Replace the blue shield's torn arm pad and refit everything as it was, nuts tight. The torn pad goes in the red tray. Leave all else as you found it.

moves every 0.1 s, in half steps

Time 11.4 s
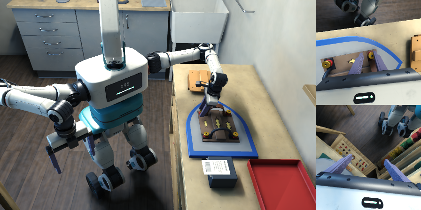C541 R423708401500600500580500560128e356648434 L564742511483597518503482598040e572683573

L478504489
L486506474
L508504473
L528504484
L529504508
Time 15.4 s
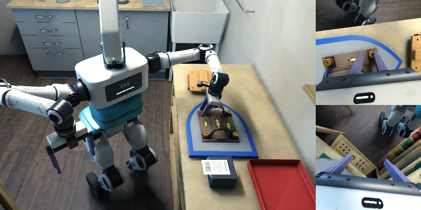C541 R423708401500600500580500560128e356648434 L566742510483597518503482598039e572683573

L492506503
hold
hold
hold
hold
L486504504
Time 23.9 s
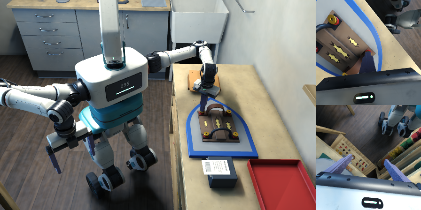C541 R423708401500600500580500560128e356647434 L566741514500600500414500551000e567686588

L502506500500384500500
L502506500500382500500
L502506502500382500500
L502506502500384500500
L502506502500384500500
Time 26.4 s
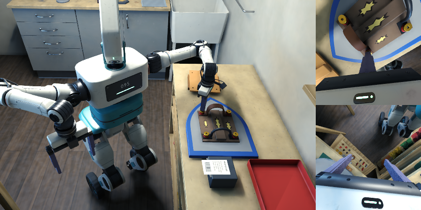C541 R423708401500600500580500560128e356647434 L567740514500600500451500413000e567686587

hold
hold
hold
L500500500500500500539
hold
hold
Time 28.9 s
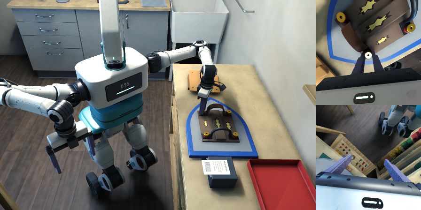C541 R423708401500600500580500560128e356647434 L567743514500600499462500408026e566687588

L500500500500416502500
L500500500500412502500
L500500500500412500500e498494498
L500500500500418500500
L500494500500450500500
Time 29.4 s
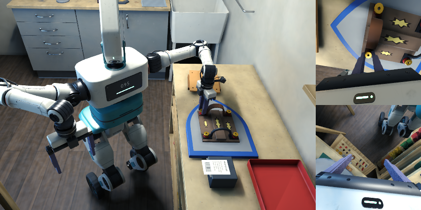C541 R423708401500600500580500560128e356647434 L567743514500600499540499409026e566686589

L500490500500482500500
hold
hold
L500498500
hold
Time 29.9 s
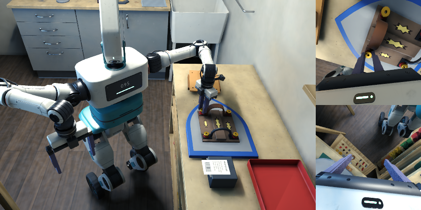C541 R423708401500600500580500560128e356647434 L567742514500600499548499412026e566686588

hold
hold
L500488500500504500500
L496478499500508500500
L489482494502524500500
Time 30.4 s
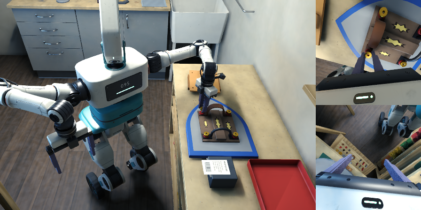C541 R423708401500600500580500560128e356647434 L566739513500600499543499410026e567686588

L480490491502540500500
L476496489500548500500
L476500489500548500500
L476500489500548500500
L476500489498550500500e501490492
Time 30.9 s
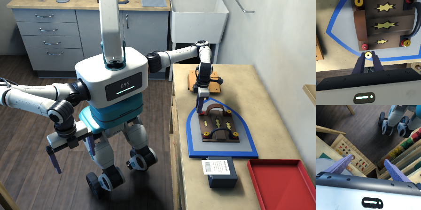C541 R423708401500600500580500560128e356647434 L560738510500600500498500400026e568684584

L476500489498550502500
L476500489500548502500
L476504489500548500500
L478512489500546500500
L485534492500532500500
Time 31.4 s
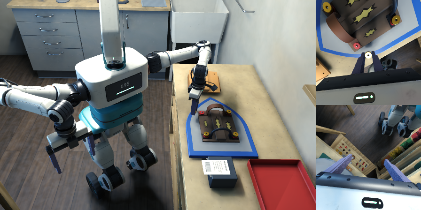C541 R423708401500600500580500560128e356647434 L553740507500600500455500411026e570683580

L492554497500518500500
L498548498
L500530500
L500514500
hold
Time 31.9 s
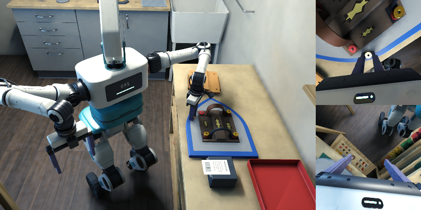C541 R423708401500600500580500560128e356647434 L553750507500600500450500413026e570685580

hold
hold
hold
L500500500500500500513
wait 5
L500492500
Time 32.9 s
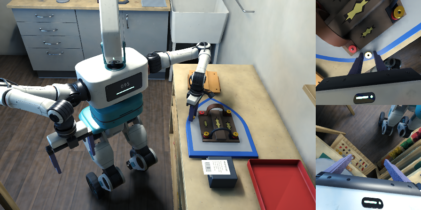C541 R423708401500600500580500560128e356647434 L553750507500600500450500413039e570685580

L500478500
L500458500
L500434500
L501420496500510500500e501470490
L503422490500528500500e503470477
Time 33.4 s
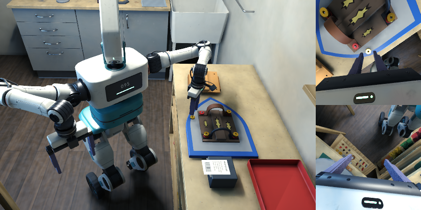C541 R423708401500600500580500560128e356647434 L553736507500600499448499415039e570681579

L507442481500550500500e506480471
L510474472502572500500e508484469
L513494466500586500500
L513500464500590500500
L513502464500590498500
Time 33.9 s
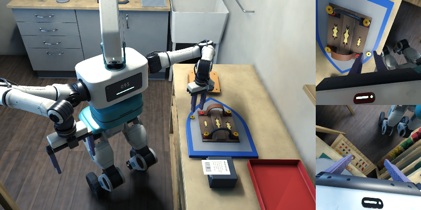C541 R423708401500600500580500560128e356647434 L556728499499600500406499467039e572677571

L513502464500590498500
L513500464500590500500
L513500464498590500500e504496469
L513500464498590500500e502492471
L513500466500590500500
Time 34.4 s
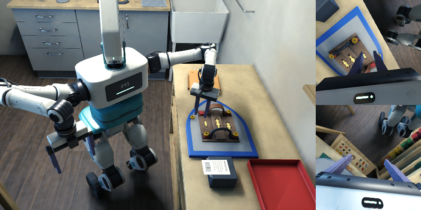C541 R423708401500600500580500560128e356647434 L559728489500600500413500550039e573676561

L513500464500590498500
L513500464498590498500
L513500464498590500500
L513500466500590500500
L513500466500590498500e497494468
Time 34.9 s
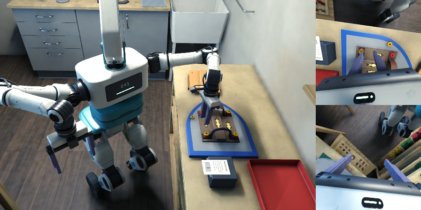C541 R423708401500600500580500560128e356647434 L563728479500600500482500598039e574677552

L513500464500590498500
L511508468500582500500
L508526475500566500500
L506534483498544500500
L503534492498522500500
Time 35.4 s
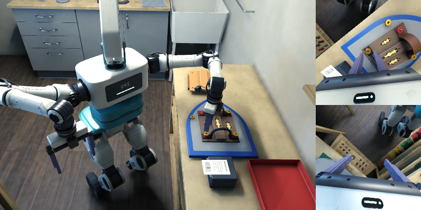C541 R424708401500600500580500560128e356648434 L566732471499600500547500588039e574679545

L502524498
hold
L500502500
hold
hold
hold
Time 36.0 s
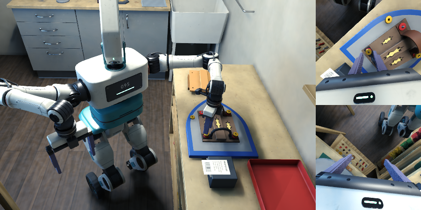C541 R423708401500600500580500560128e356648434 L566736471499600499550501587039e574681545

L500508502500500498500
L500518502
L500530500502500500500
L500536500
L500530500
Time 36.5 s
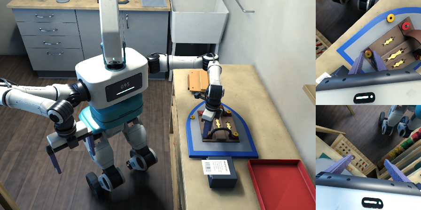C541 R423708401500600500580500560128e356648434 L566742471500600501550499587039e574683545

L500520500
L500512500
hold
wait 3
L500500498500500500461
hold
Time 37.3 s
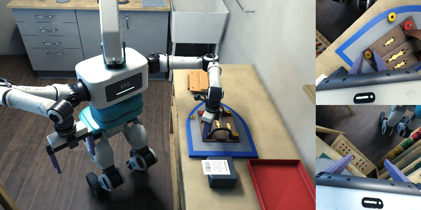C541 R423708401500600500580500560128e356648434 L566744471500600500550500587039e574684545

hold
L500500500498496500500
L500500500498468500500
L500500500500438500500
L500500500500424500500e500494500
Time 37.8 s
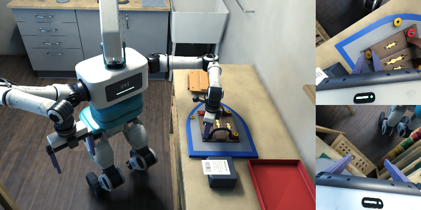C541 R423708401500600500580500560128e356648434 L566745471500600500528500596027e574684546

L500500500500422500500
L500500500500422500500
L500500500500428500500
L500500500500456500500
L500500500500484500500
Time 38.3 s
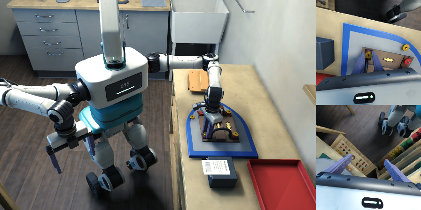C541 R423708401500600500580500560128e356647434 L566745471500600500465500594027e574683546

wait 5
L500500500500500500513
hold
hold
hold
hold
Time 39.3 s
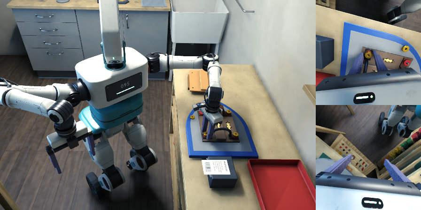C541 R423708401500600500580500560128e356647434 L566745471500600500464500593040e574683546

hold
L500492500500512500500
L500478500500532500500
L497476496503540506500
L493486491513534516500
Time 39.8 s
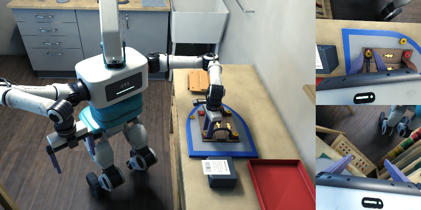C541 R423708401500600500580500560128e356647434 L566741471497600502485498599040e574682545

L492498487520526523500
L492504485522524525500
L492508489517520518500e486500445
L495512497507510507500e493496479
L500512500e499502494
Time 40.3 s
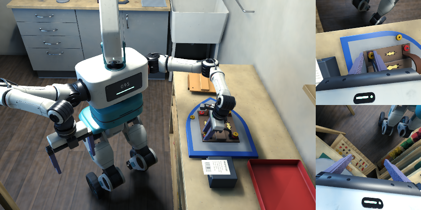C541 R423708401500600500580500560128e356647434 L564742468483597517503483598039e571683531

hold
hold
hold
hold
hold
L492504503
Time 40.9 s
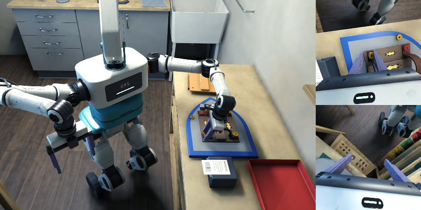C541 R423708401500600500580500560128e356647434 L564742468483597518503483598040e571683531

L484504504
L480506489
L486506474
L506504473
L528504484
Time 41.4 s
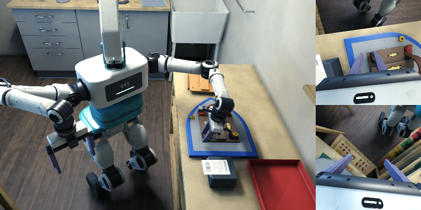C541 R423708401500600500580500560128e356647434 L562742465483597518503482598040e570683527

L529504508
L516504528
L492506529
L472506516
L471506492
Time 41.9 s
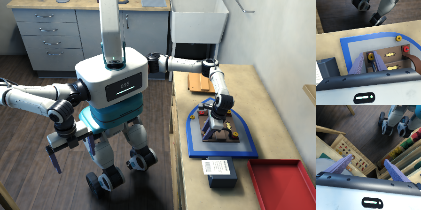C541 R424708401500600500580500560128e356647434 L562742468484597517503483599040e572683532

L484506472
L508504471
L528504482
L529504508
L516504528
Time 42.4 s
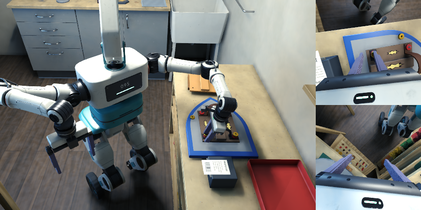C541 R423708401500600500580500560128e356647434 L565742466483597517503483598039e570683528

L494506529
L474506516
L472506490
L483506470
L508504469
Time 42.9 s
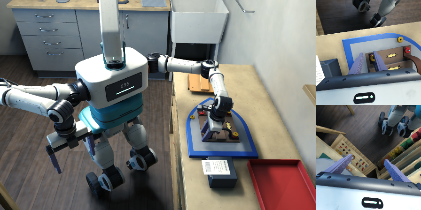C541 R423708401500600500580500560128e356647434 L561742465484597518503482598040e571683529

L528504482
L529504508
L516504528
L494506527
L474506516
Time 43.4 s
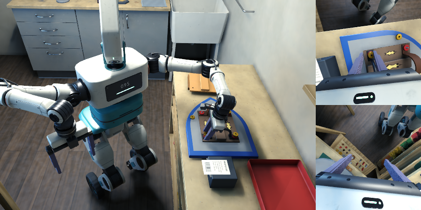C541 R423708401500600500580500560128e356647434 L564742469484597517503483599040e571683531

L470506490
L482506470
L508504469e490494473
L528504482
L529504506
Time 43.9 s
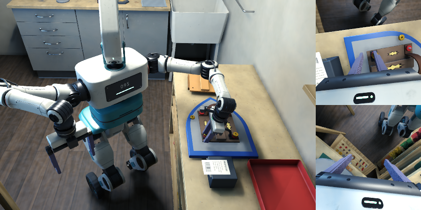C541 R423708401500600500580500560128e356648434 L564742464483597518503482598040e570683527

L518504526
L494506529
L474506516
L470506490
L483506470
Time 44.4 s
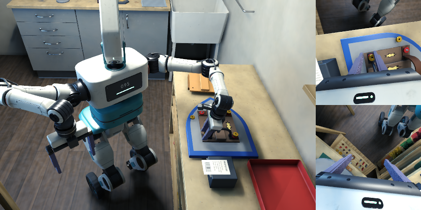C541 R423708401500600500580500560128e356647434 L561742467484597518503482598040e571683531

L506504469
L528504482
L529504506
L516506526
L492506527
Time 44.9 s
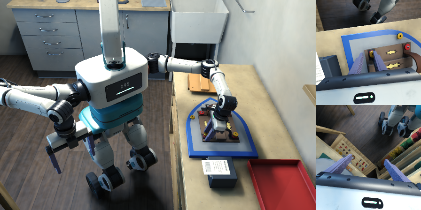C541 R423708401500600500580500560128e356647434 L565742467483597517503483599039e571683530

L474506516
L472506490
L482506470
L506504469
L528504482
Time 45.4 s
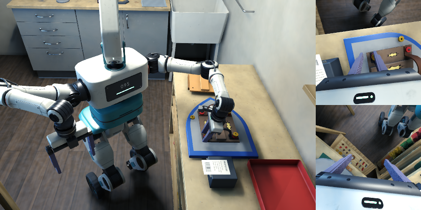C541 R423708401500600500580500560128e356647434 L563742464483597518503482598040e570683527

L529504506
L516506526
L492506527
L474506516
L472506490
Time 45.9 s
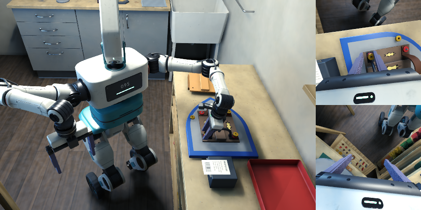C541 R423708401500600500580500560128e356647434 L562742469484597517503483598040e571683532

L483506470
L506504469
L527504480
L529504506
L518506526
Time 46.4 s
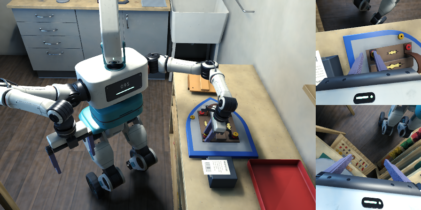C541 R423708401500600500580500560128e356647434 L565742466483597518503483598039e570683528

L503506524
L494506511
L492506503
hold
hold
hold
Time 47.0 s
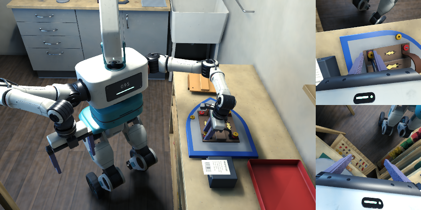C541 R423708401500600500580500560128e356647434 L565742468484597517503483598040e571683531

L486504502e501492504
L476504500e500494502
L476506485
L483506470
L506506471
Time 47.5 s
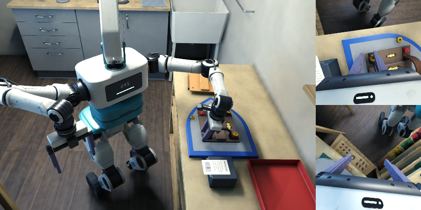C541 R423708401500600500580500560128e356647434 L561742466484597518503482598040e570682529

L526506482
L527506506
L518506526
L494506529
L472506516
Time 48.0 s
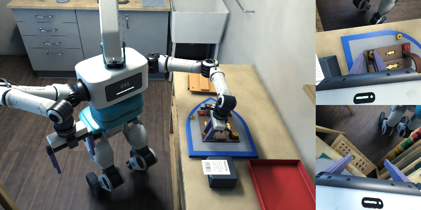C541 R423708401500600500580500560128e356647434 L564742468484597517503483599039e571683531

L470506490
L483506470
L508506469
L528506482
L529506506
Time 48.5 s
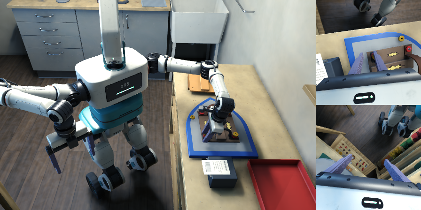C541 R423708401500600500580500560128e356647434 L563742464483597518503482598040e570683527

L516506526
L494506529
L472506516
L470506490
L483506470
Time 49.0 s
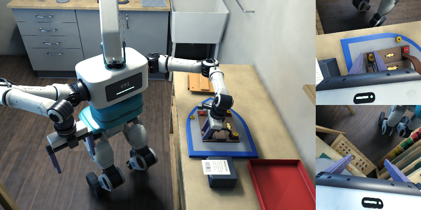C541 R424708401500600500580500560128e356647434 L562741468484597517503483598040e571683531

L508506469
L526506482
L529506508
L516506526
L492506527
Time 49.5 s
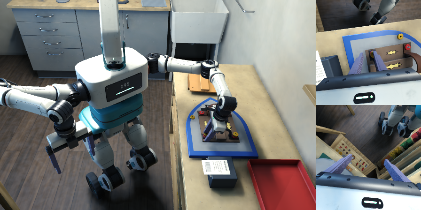C541 R423708401500600500580500560128e356647434 L565741466483597517503483598039e571683529

L474506516
L472506490
L482506470
L506506469
L525506480
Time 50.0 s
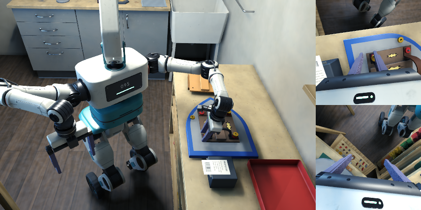C541 R423708401500600500580500560128e356647434 L561741465484597518503482598040e570683527

L526506496
L513504506
L505498507
L503490506498500498500
L503488510490500489500e509482535
